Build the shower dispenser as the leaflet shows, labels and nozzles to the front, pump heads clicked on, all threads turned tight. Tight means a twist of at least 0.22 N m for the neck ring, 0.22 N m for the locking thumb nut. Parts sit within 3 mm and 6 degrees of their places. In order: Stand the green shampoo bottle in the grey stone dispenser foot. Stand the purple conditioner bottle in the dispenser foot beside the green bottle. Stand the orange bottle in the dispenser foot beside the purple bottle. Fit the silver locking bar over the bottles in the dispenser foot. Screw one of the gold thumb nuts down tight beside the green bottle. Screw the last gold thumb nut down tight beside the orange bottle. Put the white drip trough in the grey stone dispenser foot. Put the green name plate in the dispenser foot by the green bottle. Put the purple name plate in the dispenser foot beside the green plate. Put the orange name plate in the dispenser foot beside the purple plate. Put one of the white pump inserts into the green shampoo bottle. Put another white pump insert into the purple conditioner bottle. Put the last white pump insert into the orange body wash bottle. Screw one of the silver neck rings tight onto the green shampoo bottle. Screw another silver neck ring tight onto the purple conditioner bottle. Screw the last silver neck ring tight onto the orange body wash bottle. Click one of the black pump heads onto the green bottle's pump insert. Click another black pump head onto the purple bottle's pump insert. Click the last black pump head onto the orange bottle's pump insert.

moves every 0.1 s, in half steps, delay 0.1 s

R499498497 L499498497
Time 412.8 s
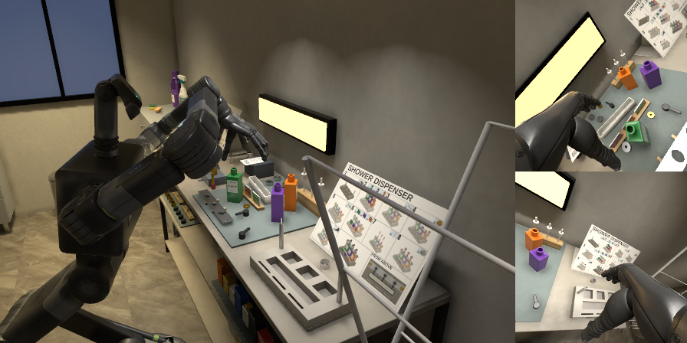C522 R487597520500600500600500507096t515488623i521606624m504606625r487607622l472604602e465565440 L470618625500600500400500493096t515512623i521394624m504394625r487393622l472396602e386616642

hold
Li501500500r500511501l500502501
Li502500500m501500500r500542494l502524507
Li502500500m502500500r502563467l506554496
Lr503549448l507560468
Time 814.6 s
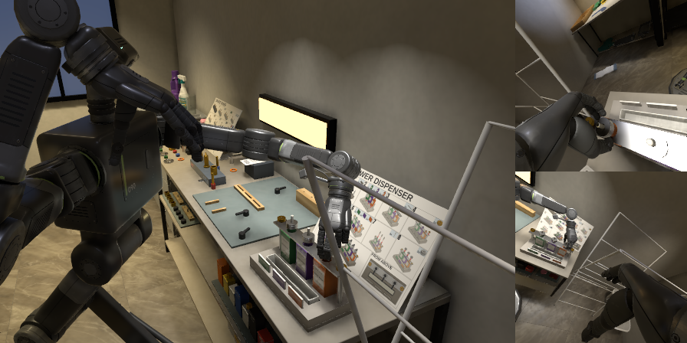C522 R461548386500600500597500525096t515488623i521606624m504606625r487607622l472604602e410565352 L542643464500600501523499597041t515482624i524426625m507426625r490459564l478460557e497595544

L498496502498412498500
L496496500498418500500
L496498500498422502500
L498498500498422500500
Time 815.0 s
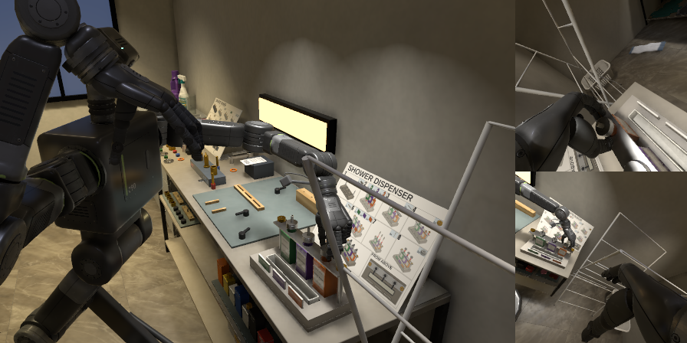C522 R461548386500600500597500525096t515488623i521606624m504606625r487607622l472604602e410565352 L542643464500600501462499593041t515481624i524425625m507426625r490459565l478461559e497590555

L498498502498420500500
L500496502500416500500
L500498502500408500500
L498498502500396500500
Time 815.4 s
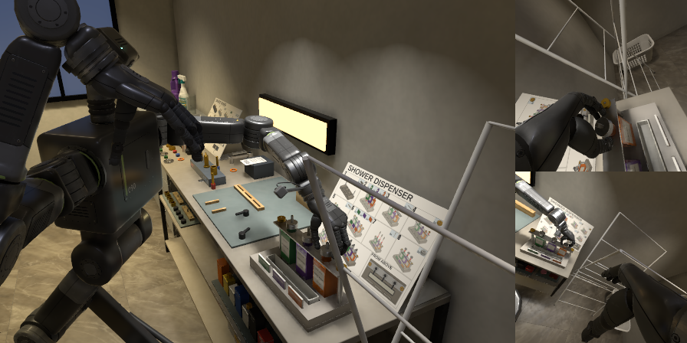C522 R461548386500600500597500525096t515488623i521606624m504606625r487607622l472604602e410565352 L542643464500600501417499555041t515481624i524425625m507426625r490459565l478461559e498589552

L498498502500388500500
L500498500500386500500e503502400
L500498500502386500500
L498498502502388500500
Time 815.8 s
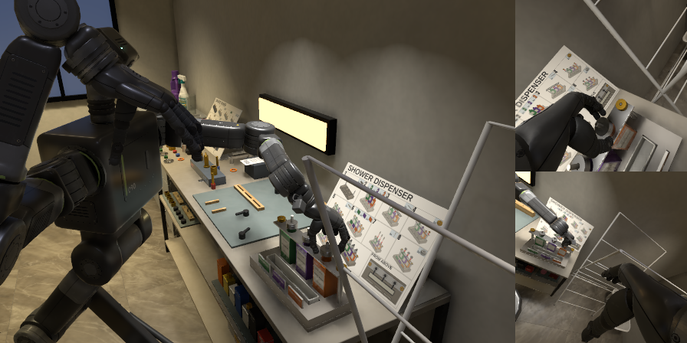C522 R461548386500600500597500525096t515488623i521606624m504606625r487607622l472604602e410566352 L542643464500600499402500478041t515481624i524425625m507426625r490459565l478461559e498590533

L496500504502388502500
L494500504502390502500t500499500m500501500e469488382
L494500502502416502500t500495500i500504500m500505500
L496496502502452500500e479484441
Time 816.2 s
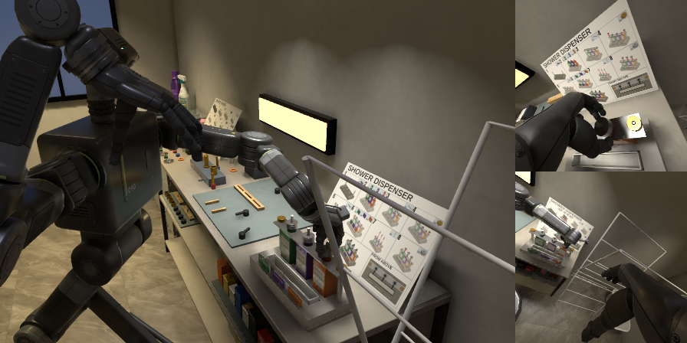C522 R461548386500600500597500525096t515488623i521606624m504606625r487607622l472604602e410565352 L542643464500600500447500415040t515481624i524425625m507426625r490459566l478461559e493589511

L496500504500478500500t500496500i500504500m500505500
L498496504500492500500t500496500i500504500m500499500
Lt500501500i500504500
Lt500490498i499503499m499506498
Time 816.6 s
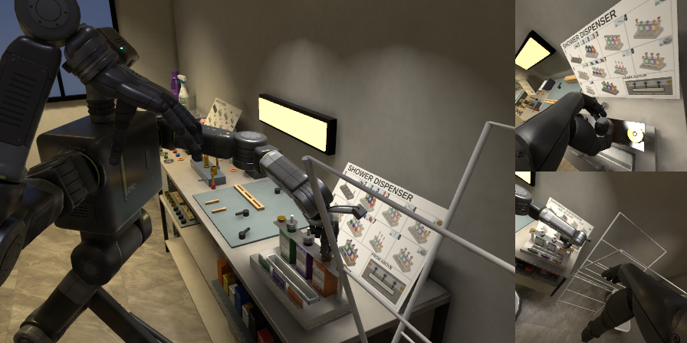C522 R461548386500600500597500525096t515488623i521606624m504606625r487607622l472604602e410565352 L542643464500600501461500408032t515476625i524430625m507429626r490459566l478461559e492588508

L498498502500518500500t502475492i498510497m499514495r500500497l501500498
L498498502500542500500t504464486i498516495m499518493
L500498504498572500500t503468488i499515496m500516494r500500497l501500497
L500496504498596500500t502470489m500517494r500500497
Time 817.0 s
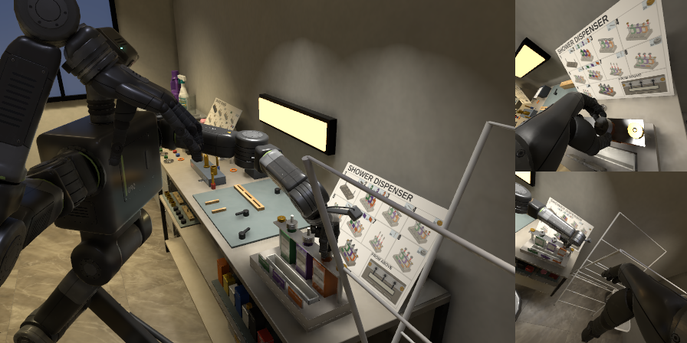C522 R461548386500600500597500525096t515488623i521606624m504606625r487607622l472604602e410565352 L542643464500600501442501418027t517473624i524431625m506431625r490459563l479461557e495588517

L498496504500608500500t501472490m500516495l500500498e523482605
L498498504500614500500t500475491i498512496m499514495r500500497l500500498
L498498502500612500500t500478493i498510498m499512496l500500498e507486604
L498498502498610500500t500481494i498508498m500510496r500499497l500499498
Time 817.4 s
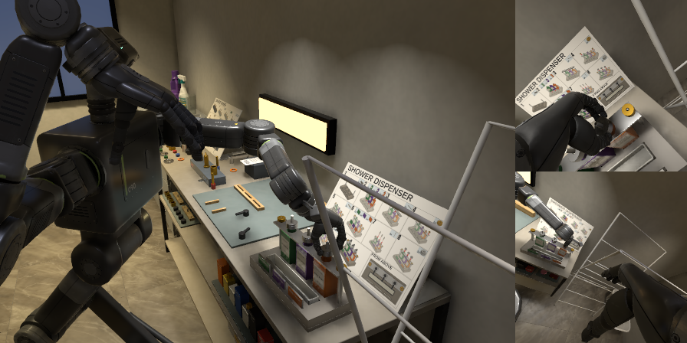C522 R461548386500600500597500525096t515488623i521606624m504606625r487607622l472604602e410565352 L542643464500600501401500484027t516474624i524432625m506431625r490460560l479460554e499585540

L500498502498606502500t499484495i499507498m500509497l500499498
L500498502498602502500t499485496i499507498r500499498l500499498e495492566
L500498502498592500500
L500498502498582500500t499481495i499508498m500510497r499499499l500499499e495494532
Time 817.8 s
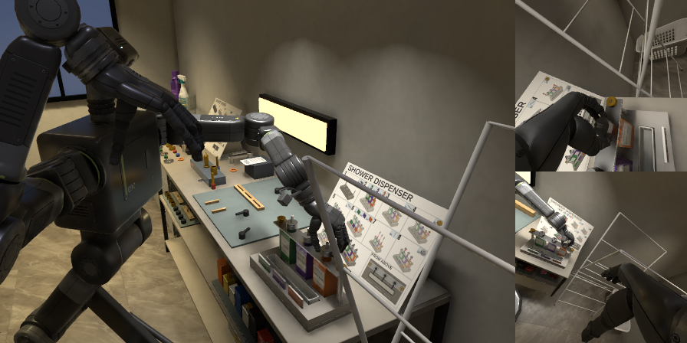C522 R461548386500600500597500525096t515488623i521606624m504606625r487607622l472604602e410566352 L542643464500600501418499557028t516475624i523432625m506431625r490459557l478459552e498584554

L502496502498576500500t500480494
L502496502498572500500t500479494i499509498m500511497r500499499
L502498502500572502500t500480494r500499499
L502498502500574500500m500511496
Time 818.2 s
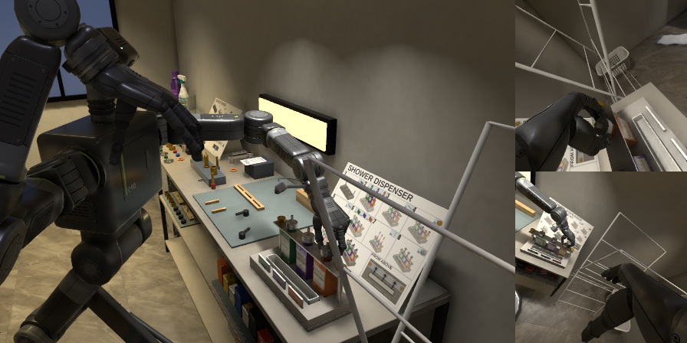C522 R461548386500600500597500525096t515488623i521606624m504606625r487607622l472604602e410565352 L542643464500600501460499592028t516474624i524432625m506431625r490458556l478458551e497587554

L500498502498580500500e502542454
L500498502500588500500t499481494i499508498m500510496e501542428
L500498502500592500500t499485496i499506498m500508497
L498498500500570502500t500494499i500502499m500503499
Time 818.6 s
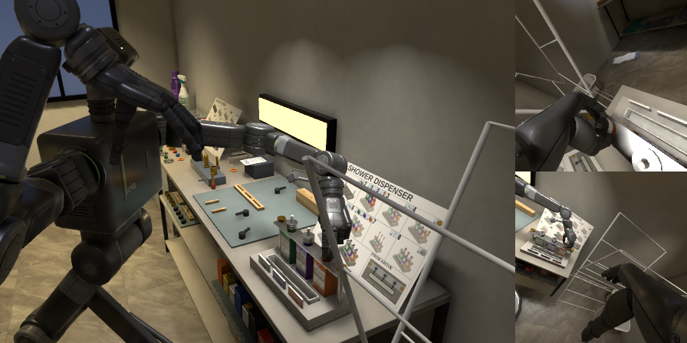C522 R461548386500600500597500525096t515488623i521606624m504606625r487607622l472604602e410566352 L542643464501600500519499598028t516475624i524432625m506432625r490457556l478458551e498594541

L498498500500542502500t501500500i500499500m500499500
L498496500500518500500t500501500i500498500m500498500
Li500498500m500497500
L498498502t498501499i500498500m500497500
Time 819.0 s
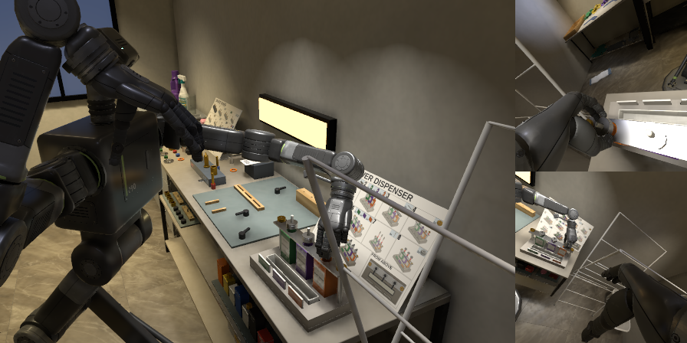C522 R461548386500600500597500525096t515488623i521606624m504606625r487607622l472604602e410565352 L542643464500600499545500589033t518478624i524430625m506430625r490457556l478458551e498593533

Lt498503499i500496500m500496500
Li500497500
L498498502500490500500
L498498504500470500500m500499500r500501502l500501502
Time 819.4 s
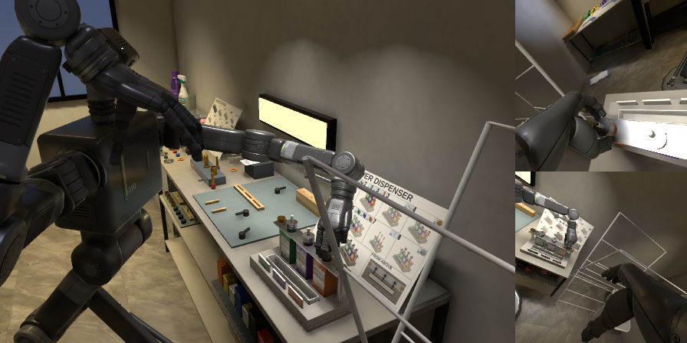C522 R461548386500600500597500525096t515488623i521606624m504606625r487607622l472604602e410565352 L542643464500600500545500590039t516481624i524427625m506426625r490457556l478458551e498593534

L498498506500446500500t500500501i500499501r500501504l501502503
L500498504500424500500r500501503l501502505e498498582
L498498502500414500500r500501506l500500504
L496496502498416500500t499500500l500500503
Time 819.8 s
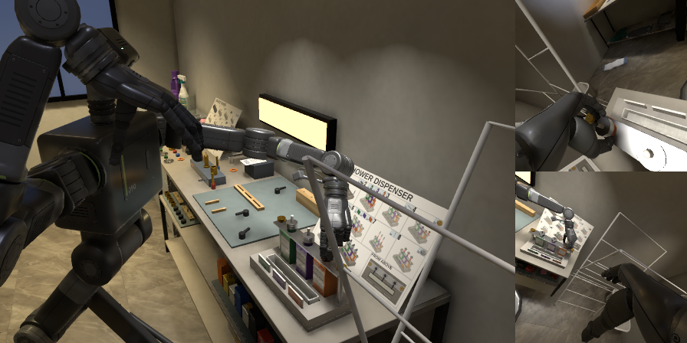C522 R461548386500600500597500525096t515488623i521606624m504606625r487607622l472604602e410565352 L542643464500600501502499600041t516481624i524426626m506425625r490459560l479460555e497593550

L496498502498420500500r500501505
L498498500498422500500r500500502l500500502
L500498500500420500500r500500502e500488506
L498498502500420500500
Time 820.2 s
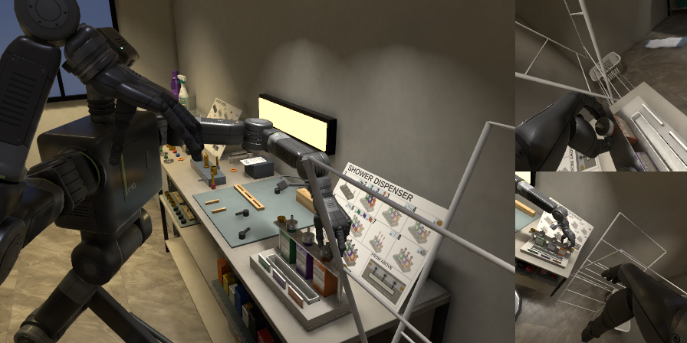C522 R461548386500600500597500525096t515488623i521606624m504606625r487607622l472604602e410565352 L542643464500600501446499584041t515481624i524426626m506425625r490460565l478460558e497589556

L498498502500414500500l501501501
L500496502498406500500
L500496500500402498500
L500498500500398500500e506500422
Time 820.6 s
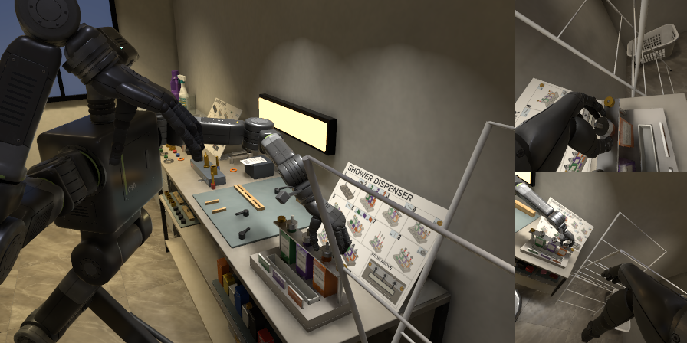C522 R461548386500600500597500525096t515488623i521606624m504606625r487607622l472604602e410565352 L542643464500600500406500535041t515481624i524426626m506425625r490460566l479461559e498590548

L500498500500398500500
L500496502502398500500
L498498504502398500500e491506395
L496498504502400500500t500498500i500503500m500502500
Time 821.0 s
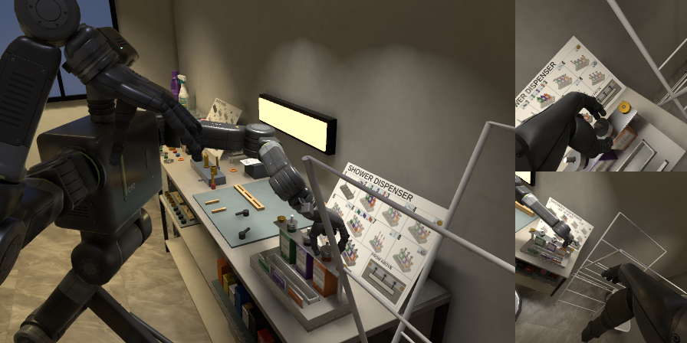C522 R461548386500600500597500525096t515488623i521606624m504606625r487607622l472604602e410565352 L542643464500600500407500463041t515481624i524426626m506425625r490460566l479461559e497591529

L496498504502426500500t500495500i500506500m500505500
L496498502500458502500i500506500
L496500504500482502500t500496500i500505500m500505500
Lt500496500m500500501
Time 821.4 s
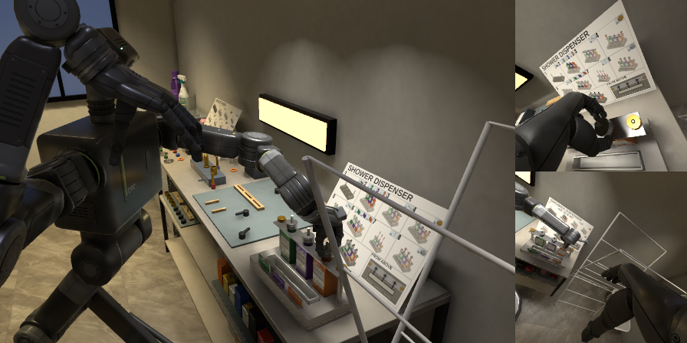C522 R461548386500600500597500525096t515488623i521606624m504606625r487607622l472604602e410565352 L542643464500600500433500426032t515477624i524431626m506429625r490460566l479461559e495592518

Lt501489497i499506498m500505498r500500499l500500499
L498500502500502500500t502476493i498512496m499511495r500500497l500500498
L498500502500520500500t503473491i498514496m499514495l501500497
L500498502500544500500t502475492m500512496r500500497
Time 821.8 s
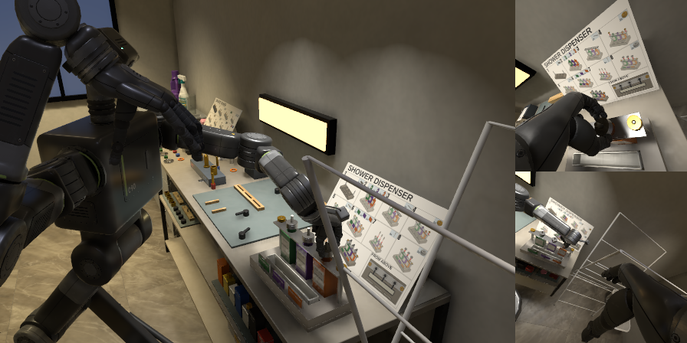C522 R461548386500600500597500525096t515488623i521606624m504606625r487607622l472604602e410565352 L542643464500600500432500427028t515475624i524433625m506431625r490460564l479461558e495592520

L500498504500570500500m500512496r500500497l501499497e515488567
L500498504500590500500t501477493r500500497
L498498504500600500500t500479494i499512497m500510497r500500497l500500498
L498498504500602500500t500482495i499510497m500509497r500500497l500500498e506492594
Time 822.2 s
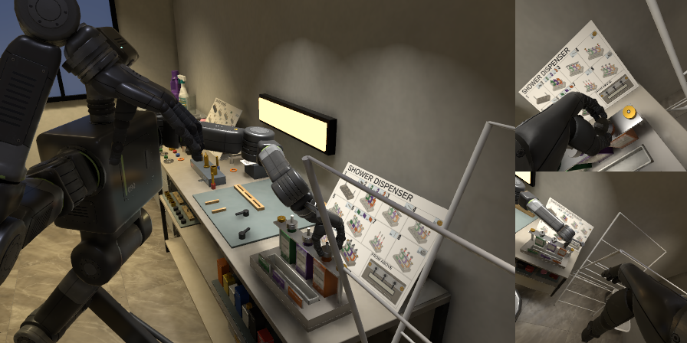C522 R461548386500600500597500525096t515488623i521606624m504606625r487607622l472604602e410565352 L542643464500600501404500472027t516475624i524433625m506431625r490460561l479460555e498591536

L498498504500602500500t500483495m500508497l500500498
L498498502498600500500t499485497i498509498m500508498r500499498l500499498
L500498502498598502500t499486497i499508498m500507498r500499498
L500498504498594500500l500499499e496488542
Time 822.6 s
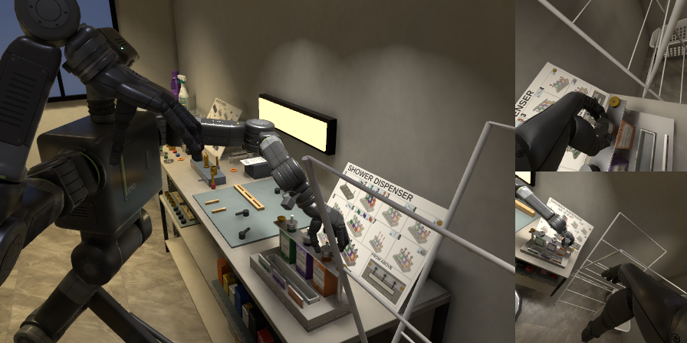C522 R461548386500600500597500525096t515488623i521606624m504606625r487607622l472604602e410565352 L542643464500600501410500545028t515475624i524433625m507431625r490459558l479460552e497590552

L500498504498586500500t500486497i499507498r499499499l500499499
L502498502498580500500t500487497m499506498
L502498502498578500500t500488497i499506498r500499499
L502498502498578500500r500498499
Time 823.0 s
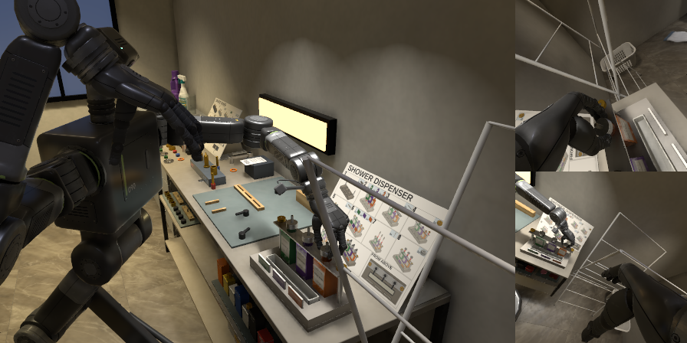C522 R461548386500600500597500525096t515488623i521606624m504606625r487607622l472604602e410565352 L542643464500600501453499588028t515476624i524433625m506431625r490458557l478459551e497590555

L500498502498578500500
L500498502500580500500t500484496i499508498m500507497
L500498500500590500500t500482495i499509498m500508497
L500498500500584502500t500489498i499505499m500505499
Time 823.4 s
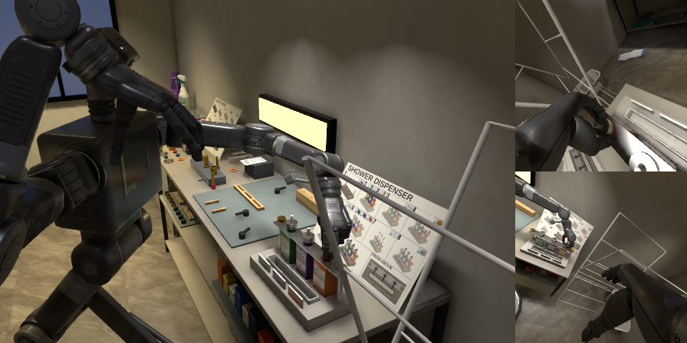C522 R461548386500600500597500525096t515488623i521606624m504606625r487607622l472604602e410565352 L542643464501600501510499599028t516475624i524433625m506431625r490457556l478458551e498594544

L498498500498558502500t500498500i500501500m500501500
L498498500500530500500t499501500i500499500m500499500
Lt499501500i500498500m500498500
Lt499501500i500498500m500497500
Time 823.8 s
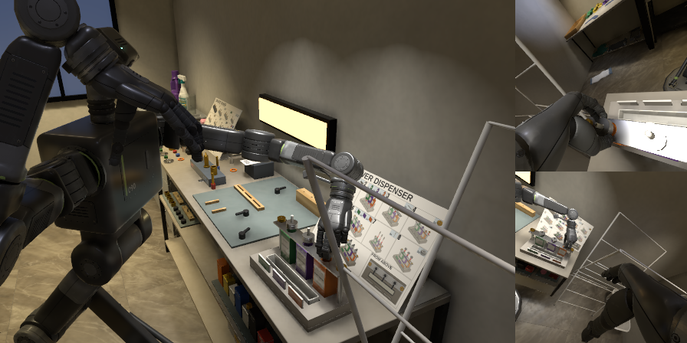C522 R461548386500600500597500525096t515488623i521606624m504606625r487607622l472604602e410565352 L542643464500600500545500589031t517478625i524432625m506431625r490457556l478458551e497593533

L500498504500500500500t499502500i500497500m500496500
Lt499504500i500496500m500496500
L498498502
Lt499501500i500497500r500502503l500500503
